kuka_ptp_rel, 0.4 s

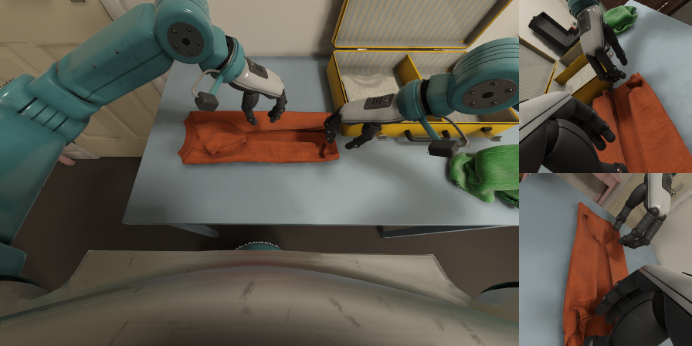R joints 129 69 -121 132 90 -41 -1, 436 -192 61, 0 0 -100, 48 88 0, 28, tips 15 26 125, 21 68 125, 4 68 126. L joints 86 27 -66 113 73 -74 7, 476 -5 92, 2 1 -100, -29 96 0, 28, tips 15 -25 124, 21 -68 125, 4 -69 125. Torso joints 162. Base. Head 1 66. Camera 195 1 409, 41 0 -91, 1 -100 0

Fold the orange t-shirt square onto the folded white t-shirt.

R: PTP_REL {A1 -0.61, A2 0.17, A3 -0.29, A4 0.10, A5 -0.46, A6 0.43, A7 -0.63}
L: PTP_REL {A1 2.46, A2 -11.78, A3 -1.69, A4 -12.87, A5 -4.62, A6 0.12, A7 4.99}
L: GRIP(28.2)
